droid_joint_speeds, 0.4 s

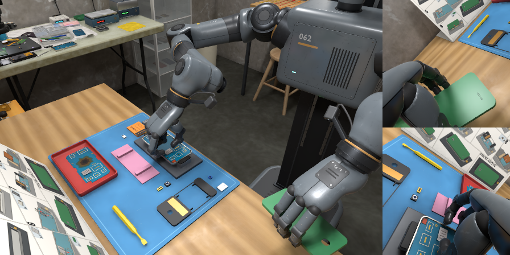R joints 42 67 -46 125 44 -86 77, 559 -208 842, -7 2 -100, 96 -27 -7, 12, tips 17 26 108, 26 65 109, 6 44 71, -13 40 64. L joints 61 76 -50 105 -102 63 -155, 570 164 911, -1 1 -100, -94 34 1, 67, tips 17 -6 124, 27 -90 125, 6 -90 125, -16 -90 121. Torso joints 521. Camera 933 226 1355, -58 -54 -61, -67 74 -1

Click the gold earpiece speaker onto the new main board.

[0.02, 0.04, 0.05, -0.08, 0.14, 0.35, -0.54, 0.95, -0.001, 0.011, -0.002, 0.001, -0.015, 0.001, 0.000, 0.001, 0.005, 0.000, 0.000, 0.004, 0.00, 0.00, 0.00, 0.00, 0.00, 0.00, 0.00, 0.46, 0.000, 0.000, 0.000, 0.000, 0.000, 0.000, 0.000, 0.000, 0.003, 0.000, 0.000, 0.000, 0.000]
